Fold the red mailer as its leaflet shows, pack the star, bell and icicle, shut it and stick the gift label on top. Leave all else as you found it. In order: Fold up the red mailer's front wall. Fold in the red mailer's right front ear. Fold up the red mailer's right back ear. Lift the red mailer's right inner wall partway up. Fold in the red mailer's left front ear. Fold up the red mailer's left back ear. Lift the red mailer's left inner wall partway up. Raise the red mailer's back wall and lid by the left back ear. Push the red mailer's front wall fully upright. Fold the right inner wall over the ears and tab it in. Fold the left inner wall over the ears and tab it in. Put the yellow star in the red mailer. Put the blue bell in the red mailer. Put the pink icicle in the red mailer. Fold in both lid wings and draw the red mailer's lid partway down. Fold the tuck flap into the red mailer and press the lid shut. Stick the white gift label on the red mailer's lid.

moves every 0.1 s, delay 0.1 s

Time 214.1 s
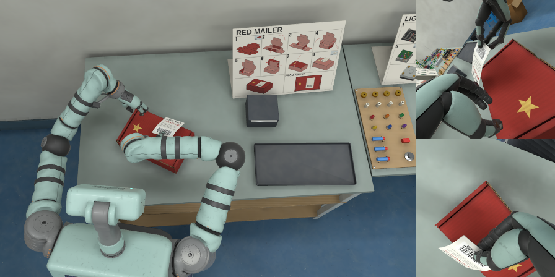C569 R457807366538542583483591462000t511532604i517539604m503542604e513766333 L433812392503600499404503527027t513480604i518441605m504441605e368803354

R493498498
hold
hold
hold
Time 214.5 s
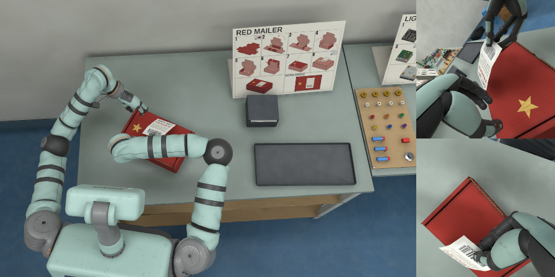C569 R451807366540542582482591462000t511532604i517539604m503542604e507765335 L433812392503600499404504527027t513480604i518441605m504441605e368803354

hold
hold
R501498499
hold
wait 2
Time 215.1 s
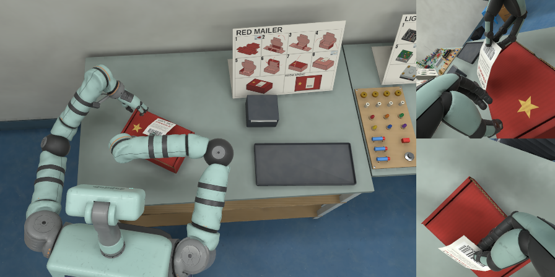C569 R451807366539542582482591462000t511532604i517539604m503542604e507765335 L433812392503600499404504527027t513480604i518441605m504441605e368803354

R501508499t503516494m501495498
R502517498500501500500 L502499498500501500500
R501517497 L513501494499503501500
R499514495 L524502489497505501500
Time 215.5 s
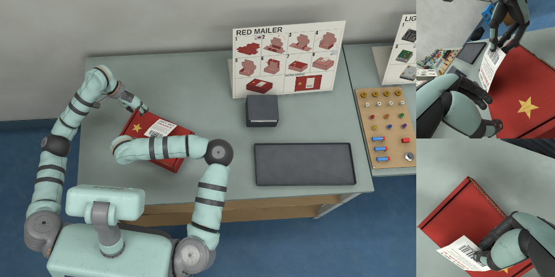C569 R451812365540542581482591462000t511532604i517539604m504541604e507767335 L434813392503600499404504528027t513480604i518441605m504441605e368803354

R497513492500500501500 L530502487497505501500e529499501
R497513491 L531502487497506501500e531499500
R497512493 L530502487497506501500
R497510494 L529503488497505501500
